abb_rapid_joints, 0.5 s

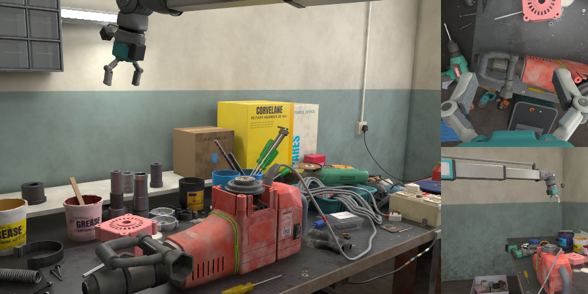R joints -24 262 237 -2 -73 7, 1001 410 465, 28 9 -96, 28 -96 -1, 70. Torso joints 972. Camera 94 783 482, 80 -58 -17, -59 -81 1
MoveAbsJ [-23.6,261.6,236.8,-1.7,-73.1,7.5], vmax, fine, tool0;
g_MoveTo 69.8;
Set_torso [972.4];

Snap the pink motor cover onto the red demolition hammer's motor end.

MoveAbsJ [-20.7,299.3,275.2,-0.2,-69.9,1.3], vmax, fine, tool0;
